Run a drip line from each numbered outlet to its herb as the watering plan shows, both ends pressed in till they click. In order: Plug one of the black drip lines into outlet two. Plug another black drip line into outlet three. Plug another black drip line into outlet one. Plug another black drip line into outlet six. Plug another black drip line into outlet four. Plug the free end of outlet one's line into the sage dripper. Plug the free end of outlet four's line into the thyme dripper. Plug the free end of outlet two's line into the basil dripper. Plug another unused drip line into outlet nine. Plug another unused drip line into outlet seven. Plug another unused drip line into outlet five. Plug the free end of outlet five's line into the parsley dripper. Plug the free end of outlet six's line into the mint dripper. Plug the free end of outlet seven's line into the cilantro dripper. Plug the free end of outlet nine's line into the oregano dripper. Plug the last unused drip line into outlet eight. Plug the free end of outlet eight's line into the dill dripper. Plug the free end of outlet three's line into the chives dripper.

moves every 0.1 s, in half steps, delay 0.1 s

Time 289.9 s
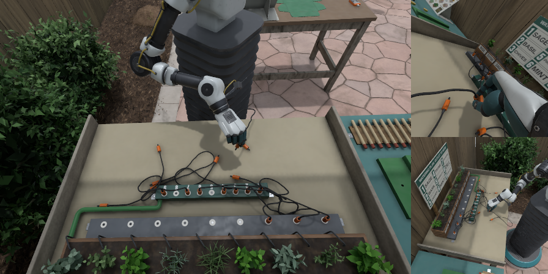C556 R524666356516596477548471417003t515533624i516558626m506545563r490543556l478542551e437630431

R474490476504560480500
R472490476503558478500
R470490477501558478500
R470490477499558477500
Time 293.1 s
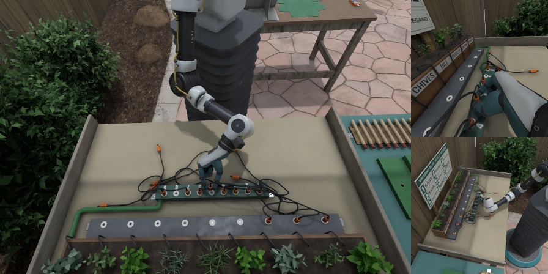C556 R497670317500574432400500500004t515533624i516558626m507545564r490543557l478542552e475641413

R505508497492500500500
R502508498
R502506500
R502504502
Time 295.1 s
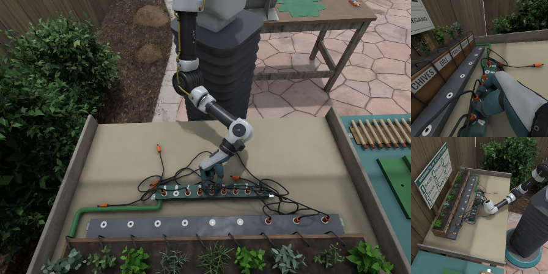C556 R498676316500570428400500500003t516533624i518557626m507545563r490543556l478542551e477642415

R500510502t501523491i502477489
R498512502t502528488i503472486
R498516502t502529488
R500518502
R501520504
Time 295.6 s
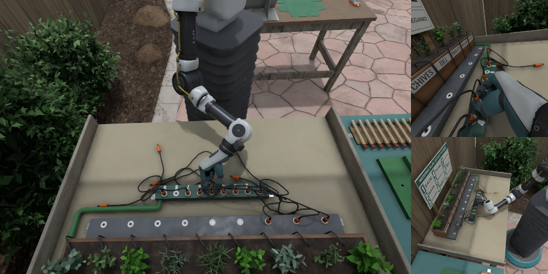C556 R498676316500569428400500500002t517533624i517556626m507545563r490543556l478542551e477642415

R501520504
R502518502
R502516502
hold
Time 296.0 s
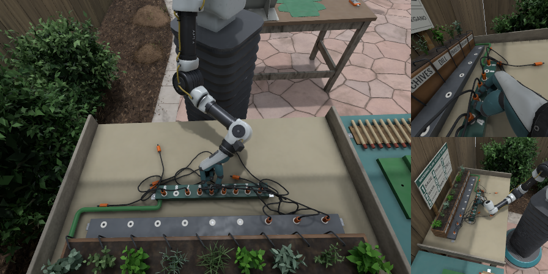C556 R498677317500569428400500500002t517533624i517556626m507545563r490543556l478542551e478642415

hold
R502510502t500515495i502485494
R503504503t499500500i500499500
R503500503t500498500i500502500
R505494505t500496500i499504500
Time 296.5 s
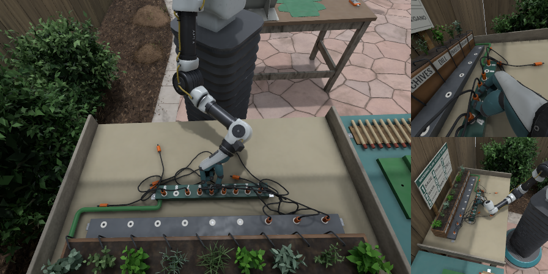C556 R498677317500570428400500500003t517533624i517557626m507545563r490543556l478542551e478642415

R504486517t500491500i499510499m500500502r500499502l500499501
R505480536t499492500i498511499m500497504r501497503l501497503
R503468554t498497500i498507499m500499507r500498506l501498505
R503452562500498500500i499502500m500500506r500499504l500499503
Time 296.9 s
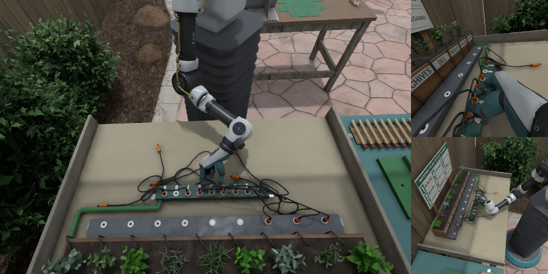C556 R498676320500570429400500500015t517525625i516567625m507544565r490541558l478540552e476643417

R504432558504490501500i500499500m500501506r500500503l500500502
R508424549509482504500m500499503r500500502l500500502
R513438534517468508500m500500502r500500502
R520462521522456511500m499501502r500500502
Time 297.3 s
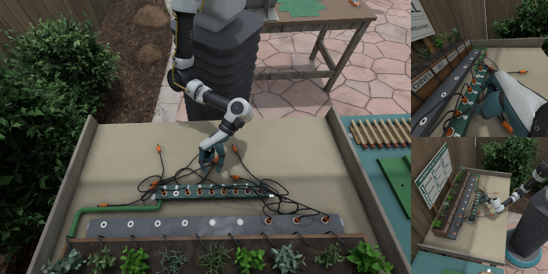C556 R499664331504572431400499494015t515525625i515569625m507543572r490540562l478539556e470644424

R523480515524448513500r500500502l500500502
R526488514524446513500r500500502
R526492512524446513500m500500501r500500502
R528496512523444515500l501500501
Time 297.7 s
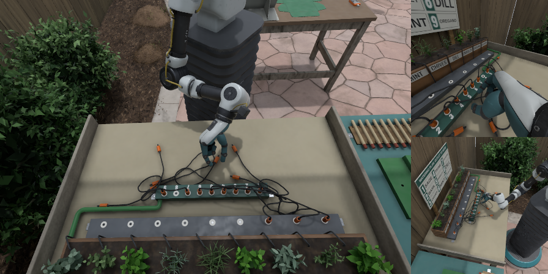C556 R504659335518583447408495461015t515525625i515569625m506544574r490540565l478539558e463642424

R529500510523446515500
R530502511523446515500
R530502511521446515500
R530504511521444515500
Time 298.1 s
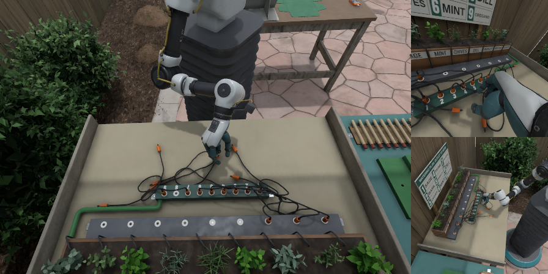C556 R509660338524592470430495429015t515525625i515569625m506543574r490540566l479539559e456638421

R530506511520444512500
R530506511520444512500
R530508511520444512500
R530506511518444512500
